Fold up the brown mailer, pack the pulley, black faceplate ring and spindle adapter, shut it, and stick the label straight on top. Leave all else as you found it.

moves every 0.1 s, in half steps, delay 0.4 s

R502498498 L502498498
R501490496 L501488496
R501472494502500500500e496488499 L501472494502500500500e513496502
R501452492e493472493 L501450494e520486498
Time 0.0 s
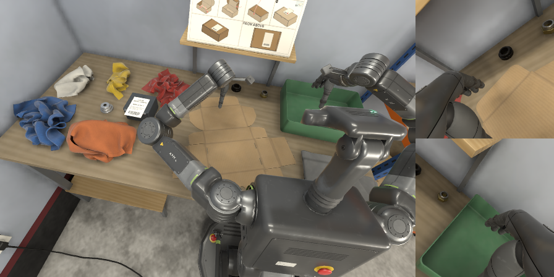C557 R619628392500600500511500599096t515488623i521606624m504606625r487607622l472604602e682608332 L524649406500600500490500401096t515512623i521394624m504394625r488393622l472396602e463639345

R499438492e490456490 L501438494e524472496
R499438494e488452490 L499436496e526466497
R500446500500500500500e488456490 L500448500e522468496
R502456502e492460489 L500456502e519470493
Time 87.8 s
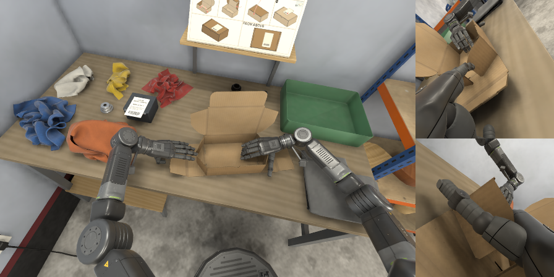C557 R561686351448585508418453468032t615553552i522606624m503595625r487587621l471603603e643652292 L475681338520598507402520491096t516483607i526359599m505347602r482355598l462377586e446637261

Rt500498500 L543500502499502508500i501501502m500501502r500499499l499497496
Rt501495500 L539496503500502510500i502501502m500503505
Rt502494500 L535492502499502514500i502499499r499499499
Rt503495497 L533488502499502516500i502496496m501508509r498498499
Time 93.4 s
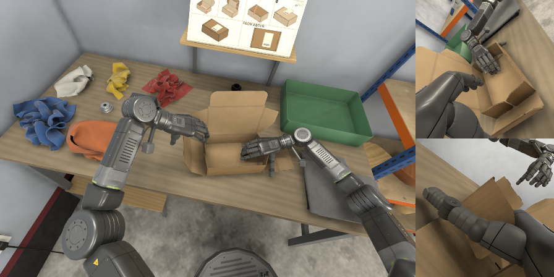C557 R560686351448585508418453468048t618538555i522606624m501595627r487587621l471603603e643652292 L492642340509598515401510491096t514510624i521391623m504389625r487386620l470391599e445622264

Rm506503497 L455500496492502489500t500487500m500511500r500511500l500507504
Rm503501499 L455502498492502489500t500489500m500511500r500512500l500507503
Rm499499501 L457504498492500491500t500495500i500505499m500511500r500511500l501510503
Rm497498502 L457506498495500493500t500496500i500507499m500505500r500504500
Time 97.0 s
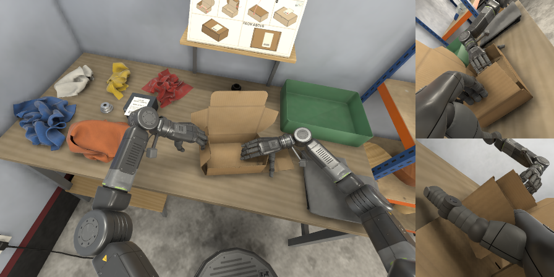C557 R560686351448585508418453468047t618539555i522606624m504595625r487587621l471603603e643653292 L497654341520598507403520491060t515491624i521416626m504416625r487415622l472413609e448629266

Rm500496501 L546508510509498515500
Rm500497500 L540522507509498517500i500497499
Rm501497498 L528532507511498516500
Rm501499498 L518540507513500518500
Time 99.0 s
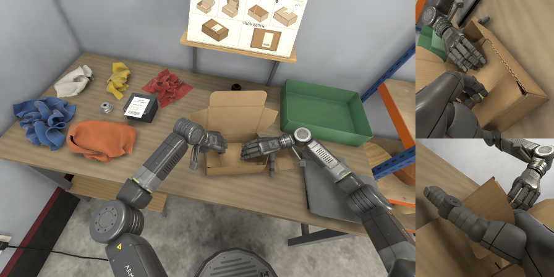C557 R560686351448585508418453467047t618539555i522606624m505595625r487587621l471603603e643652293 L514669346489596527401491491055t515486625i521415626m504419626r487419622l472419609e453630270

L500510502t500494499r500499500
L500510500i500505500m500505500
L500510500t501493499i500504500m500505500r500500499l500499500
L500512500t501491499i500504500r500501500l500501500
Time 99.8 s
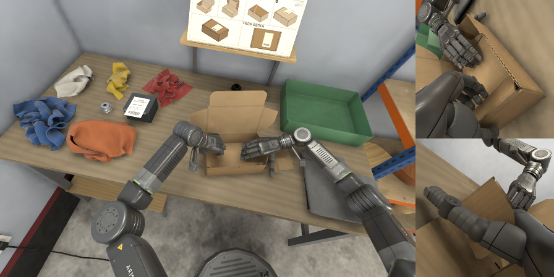C557 R560686351448585508418453467047t618539555i522606624m505595625r487587621l471603603e642652293 L513672346489596527401491491046t515482624i521419625m504422625r487424622l472423609e453632270

L502512502t501485497i500505500m500505499r500503500
L502510502t502484496i500505499m500504499l500503500
L502508500t502484497i500505500m500504500r500502500
L500508500t502483496i500505500m500504500r500502500l500502500e498496498
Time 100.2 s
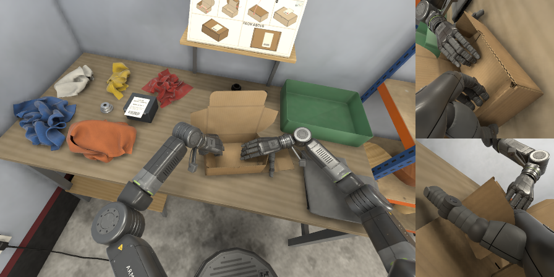C557 R560686351448585508418453467047t618539555i522606624m505595625r487587621l471603603e642652293 L512674346489596527401491491039t515478624i521423625m504426625r487427621l472425609e453633270

L500508500t502482496i500505500
L500508500t503481495i499507499m500505499r500503500l500502500
L500510500t503481495i499508498m500507498l500503500
L500510500t503480494i499509498
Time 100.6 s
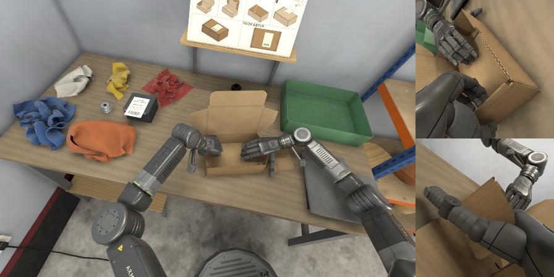C557 R560686351448585508418453467047t618539555i522606624m505595625r487587621l471603603e642652293 L511676347489596527401491491031t515474623i521428625m504430624r487430621l472428609e453634269

L498510500t504480494i500509498m501508498r500501500
L498510500t504479493i500509498r500501500l501501500
L496512501t504479493i500510498m501509498
L496512499t504479493i500511497m500509497r500501500l500501500
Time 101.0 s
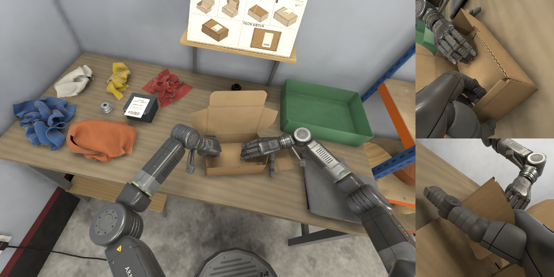C557 R560686351448585508418453467047t618539555i522606624m505595625r487587621l471603603e642652293 L510676346489596527401491491026t514471623i521429625m504431625r488433621l472430609e453633269

L496512499500500498500t504479493i499512497m500510497r500502500l500501500
L498510500499500496500t504479493i499513497m500511497l500502500
L496508501499500494500t504479492i499513497r500504499
L496508501499500492500t505478492i500514497m501511497r500505499l500502500
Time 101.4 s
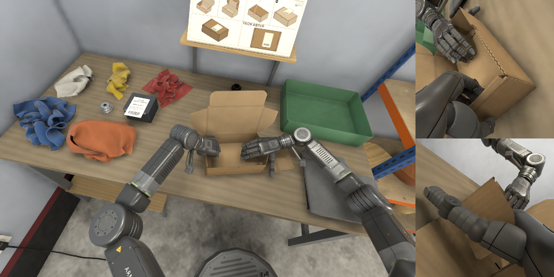C557 R560686351448585508418453467047t618539555i522606624m505595625r487587621l471603603e642652293 L510677346489596527401491491022t515468622i521430625m504432625r488434621l472432609e452633268

L496508501501500492500
L494508501501500492500t505478492i500514496m500512496
L494506499501500492500
L494506499498498490500r501505498l500501500
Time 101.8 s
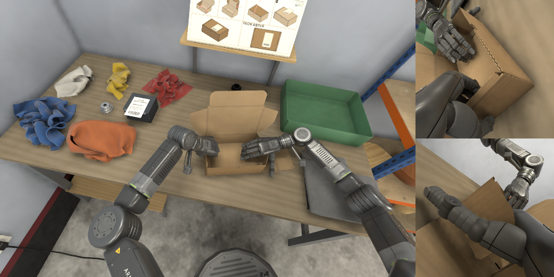C557 R560686351448585508418453467047t618539555i522606624m505595625r487587621l471603603e642652293 L509677346492596527401494491018t514465622i521432625m504433625r487435622l472434609e452634268

L494506499500498490500
L494504499500498490500
L494504499500500490500
L492502501500500488500t506481493m501513495
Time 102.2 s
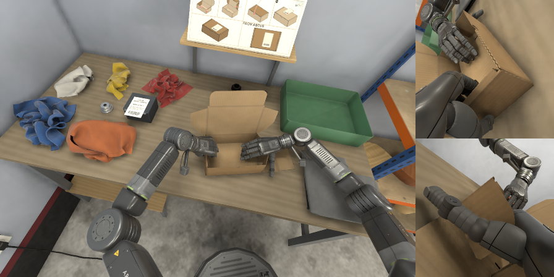C557 R560686351448585508418453467047t618539555i522606624m505595625r487587621l471603603e642652293 L509677346496596528400499492016t515464622i521433625m504434625r487435622l472435609e451636266

L492502499500498488500
L492502499500498490500t506482493m501513494r500507498l500502500
L492500499501498492500
hold
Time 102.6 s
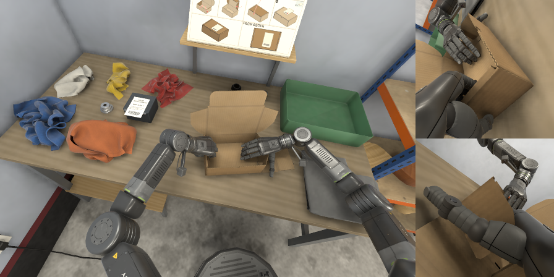C557 R560686351448585508418453467047t618539555i522606624m505595625r487587621l471603603e642652293 L508678346504596528401506492015t514463622i521433625m503433626r488434622l472436609e450637265

hold
L492502499500498498500
L492500499501498496500
L492500499501498494500
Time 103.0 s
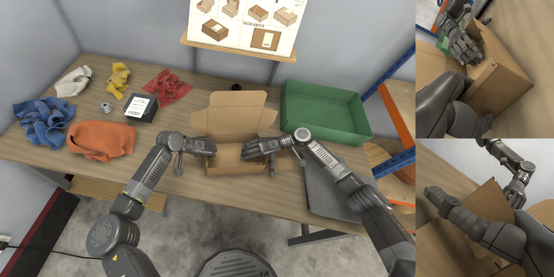C557 R561686351448585508418453467047t618539555i522606624m505595625r487587621l471603603e642652292 L508678346510595528401513492014t514462622i521433625m504433626r487434622l472435609e450639263

L492500499501496494500t506484494m501514494r501508497
L492500499501496494500
L490500500501498494500
hold
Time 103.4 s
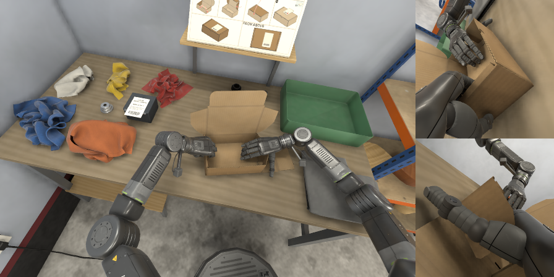C557 R561686351448585508418453467047t618539555i522606624m505595625r487587621l471603603e642652292 L508678346511595529401514492014t514462622i521433625m504433626r487434622l472435609e449640263

hold
L492500501500496498500
hold
hold
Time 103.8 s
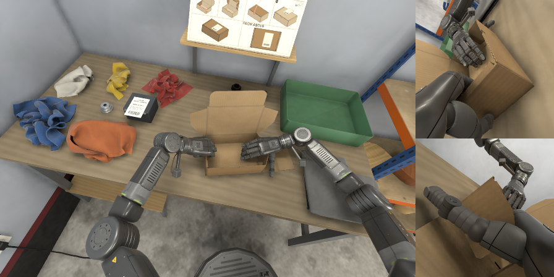C557 R561686351448585508418453467047t618539555i522606624m505595625r487587621l471603603e642652293 L508677346515595529402517492014t515462622i521433625m504434626r487434622l472435610e449640262

L492500501501496494500
L490500500503496491500
L490500500501498492500t506485495
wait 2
L492498501501496496500
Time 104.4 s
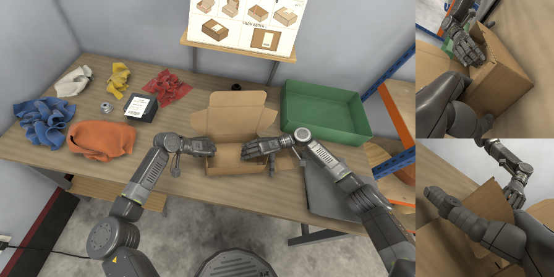C557 R561686351448585508418453467047t618539555i522606624m505595625r487587621l471603603e642652293 L508677346516594529402519492014t515462622i521434625m504434626r488434622l473435610e449641262

L492498501501496494500
hold
hold
L492500501501496496500
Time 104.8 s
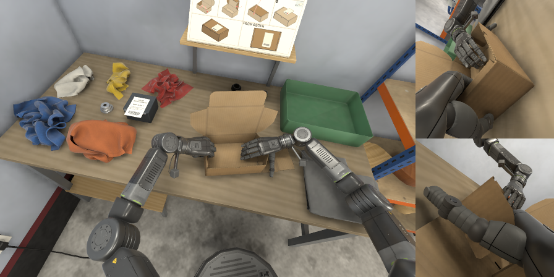C557 R560686351448585508418453467047t618539555i522606624m505595625r487587621l471603603e642652293 L508678346519594529403521493013t515462622i521434625m504434626r488434622l472434610e449642262

hold
L490500502501496496500
hold
hold
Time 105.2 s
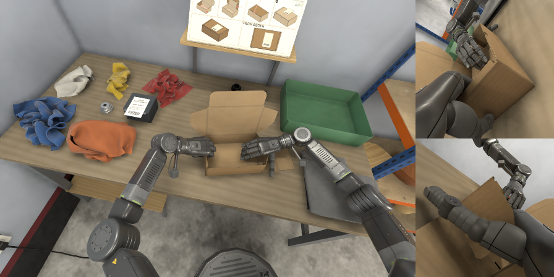C557 R560686351448585508418453467047t618539555i522606624m505595625r487587621l471603603e642652293 L508677346520594529403523493013t515463622i521434625m504434626r488434622l473434610e449642262

hold
hold
hold
L494498499514494501500
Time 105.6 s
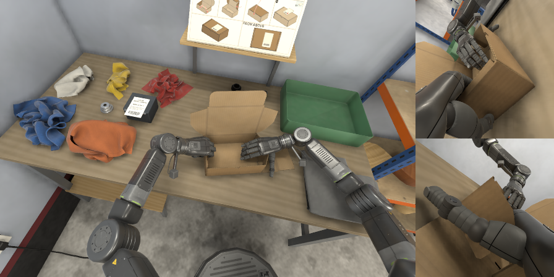C557 R560686351448585508418453467047t618539555i522606624m505595625r487587621l471603603e642652293 L508677346521593529403524493013t515463622i521434625m504434626r488434622l473434610e449642261

L495498497530490507500
L497496494538488509500e464506456
L497496494539488511500
L499496496539490511500t505483494i499512496m500514493r501508497l501505499
L499498496539490511500
Rm499499501 L499500496535492512500
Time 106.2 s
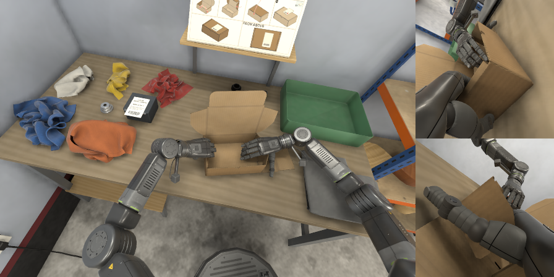C557 R560686351448585508418453467047t618539555i522606624m505595625r487587621l471603603e642652293 L508677346517590540403522493013t516463622i521435625m504435626r488434622l472434610e447643258

Rm499499500 L500502498527492513500t503481493i499511497m500513495
L500502498518496511500
L500506500510498508500t501480492r500505498
L498510500506498509500t501478492m501512495
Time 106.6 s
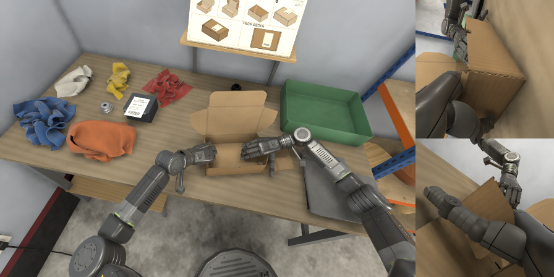C557 R560686351448585508418453467047t618539555i522606624m505595625r487587621l471603603e642652293 L508677346506578562401515492013t517464623i521436624m504436625r488436621l472437609e442644251

L498512500503498508500
L498512500505498505500
Lt500478491i499511497m501512495
hold
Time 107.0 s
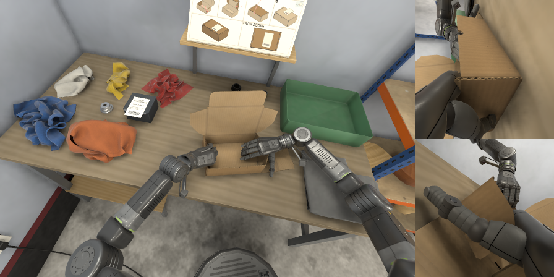C557 R560686351448585508418453467047t618539555i522606624m504594625r487587621l471603603e642652293 L509677346500573568401508491012t518464623i521437624m503438625r488439620l473439609e441644249

hold
hold
L496506501506500499500
L496502501506500497500
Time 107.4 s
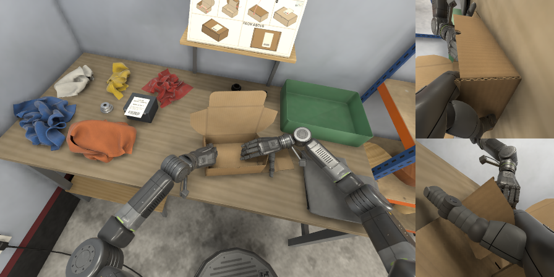C557 R560686351448585508418453467047t618539555i522606624m504594625r487587621l471603603e642652293 L508677346497573568401506490011t518463624i521437624m504438625r488439620l473439609e441644250

L496500501507500495500t499478491m501513494
L496498501507500493500
L496498501507500493500
L494498501507500493500
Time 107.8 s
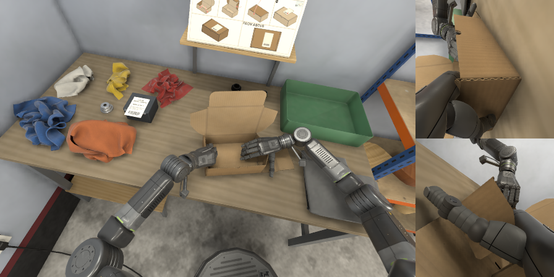C557 R560686351448585508418453467047t618539555i522606624m504594625r487587621l471603603e642652293 L508677346498573568401506490010t517464624i520438624m504439625r488439620l473439609e441644250

hold
hold
L496498501
Lt498477491i500510497r500503499
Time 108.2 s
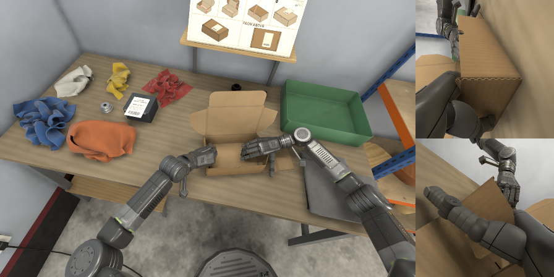C557 R560686351448585508418453467047t618539555i522606624m504594625r487587621l471603603e642652293 L508677346501573568401510490011t517464624i520438624m504439625r488439620l473439609e441644249

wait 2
L496500503506500501500
L496504503505500505500
L496506503506502509500
L496508501504502511500t497477490m501514494l501501500
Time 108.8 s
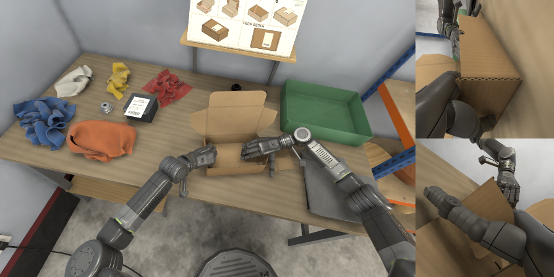C557 R560686351448585508418453467047t618539555i522606624m504594625r487587621l471603603e642652293 L508677346501573568401511490011t517464624i521438624m504439625r488438620l473439609e441644249

L498512500504502511500
L498514502504500511500
L498518502504500511500
L500520502504500511500
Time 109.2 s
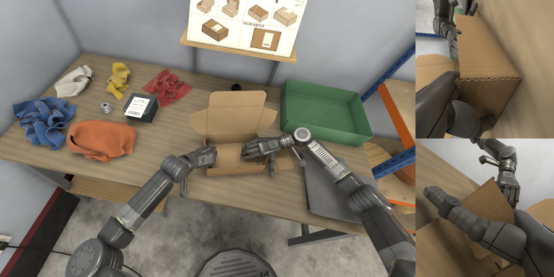C557 R560686351448585508418453467047t618539555i522606624m504594625r487587621l471603603e642652293 L508677346497573568401506490010t517463624i521438625m504439625r488439620l473439609e441644250

hold
hold
hold
L498516500504502489500t497483494i500505499m500510495l499500500
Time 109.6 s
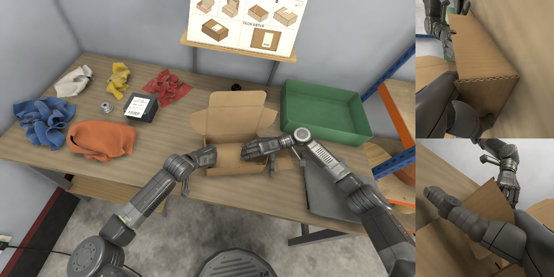C557 R560686351448585508418453467047t618539555i522606624m504594625r487587621l471603603e642652293 L508677346492573568401499490007t517462623i520440624m505441625r488440620l474440609e442643251

L498516500506502477500t497486495i501503499l499499500
L498518502506500477500t497488496i501501500m500508496r500500501
L498520502507500482500t501485494i500504499m500504499r500497502e494512481
L496522503t501485495i500503499r500498501
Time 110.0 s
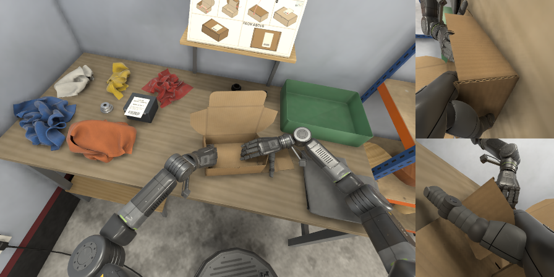C557 R560686351448585508418453467047t618539555i522606624m504594625r487587621l471603603e642652293 L508677346491573568401498490006t516462623i520440624m505441624r488441619l474440609e442643252

L496524503507504493500t502486495i500502499m500503499
L496526503t501487496
L496528501i500501500
L496530501t501487496
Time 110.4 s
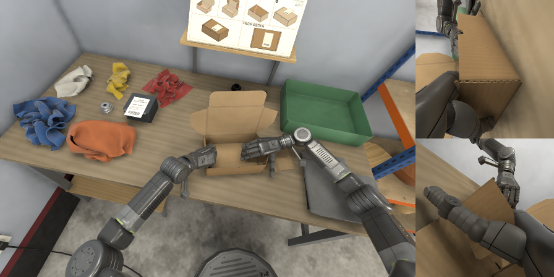C557 R561686351448585508418453467047t618539555i522606624m504594625r487587621l471603603e642652293 L509677346500573568401511488009t515465624i521441624m504441625r488439621l473439609e441644249

Lt501488496
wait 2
Lt501494499i500501500m500502500
Rt501499497 L496528501t500499500i500499500m500500501
Rt501497496 Lt500501500m500499500r500499500l500499500
Rt502496495 Lt500501500i500498500m500498500r500498500l500498500
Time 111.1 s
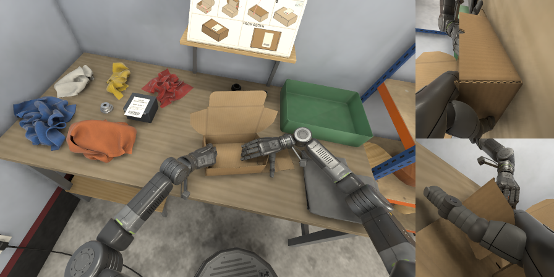C557 R561686350448585508418453467047t618539555i522606624m504594625r487587621l471603603e642652293 L509677346500573568402512487010t515466624i521441624m504441625r488438621l473439609e441644249

L494528501507506495500t500501500i500498500m500498499r500497500l500497500
Rt501498499 L492526501506506491500t500502500i500497500m500497500r500496500l500496500
Rt500498501 L492528501508504488500t501507499i500492500m500492499r500493500l500492500
Rt500499502 L490528502508504490500t501507499i500490500m500492499r500495501
L490528500507504493500t501506499i500491500m500493499
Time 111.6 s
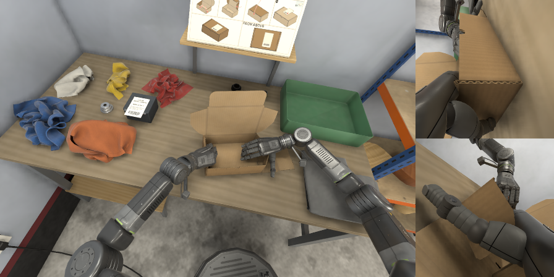C557 R561686350448585508418453467049t619536551i522606624m504594625r487587621l471603603e642652293 L509677346501573568402513488015t515469625i521439624m504439626r488438621l473438609e441644249

Lt500502500i499494501m500496500
Lt500499500
Lm500501501
Li500502500
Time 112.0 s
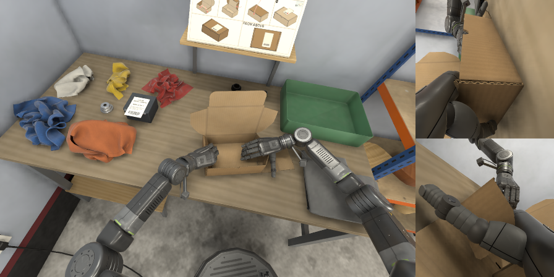C557 R561686350448585508418453467052t620534551i522606624m504594625r487587621l471603603e642652293 L509677346506572569403519488028t515474624i521431625m504431625r488431621l473431609e440645248

Li500504499m500503500
Li501504500m500503500
Li501504500m500504500
L492530501i500504500m500504499
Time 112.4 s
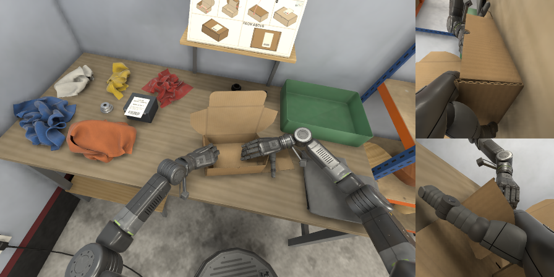C557 R561686350448585508418453467052t620534551i522606624m504594625r487587621l471603603e642652293 L509677346506573569403520488035t515476624i520424626m504427625r488430622l473429609e440645247

L492532501m500504499
L490534500i500504499
Lm500503499
hold
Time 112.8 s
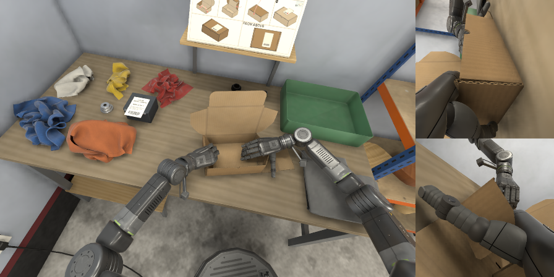C557 R561686350448585508418453467052t620534551i522606624m504594625r487587621l471603603e642652293 L509677346506573568403520488033t515475624i521426626m504428626r488430622l473429609e440645247

hold
L490532500509506494500i500502500m500503500
L490532500510506488500
hold
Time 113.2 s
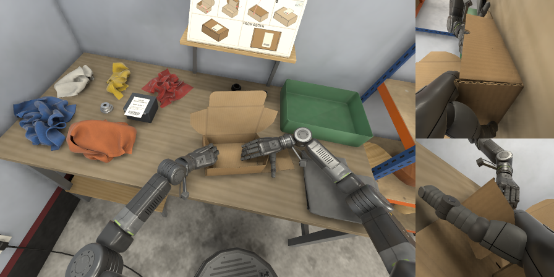C557 R561686350448585508418453467052t620534551i522606624m504594625r487587621l471603603e642652293 L510677346507573568403520488031t515475624i521429625m504430625r488430622l473429609e441646247

L488534500m500503499
hold
hold
L486524499t500499500r500503500l499503500
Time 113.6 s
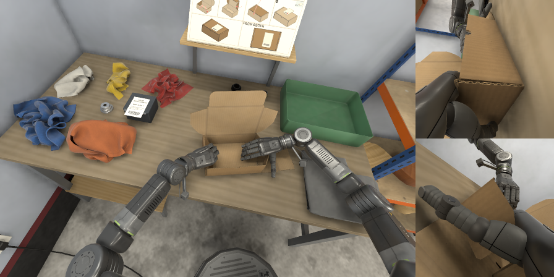C557 R561686350448585508418453467052t620534551i522606624m504594625r487587621l471603603e642652293 L510677346509572569404524488030t515475624i521429625m504431626r488430622l473429609e441646247

L484512499t500497501i500501500m500501500r500505500l499505500
L486502499505504495500r500505500
Rt501499495 L490494500508504501500t499496500r500501500l500505500
Rt501497494m501501500 L494494501t499495500l500505500
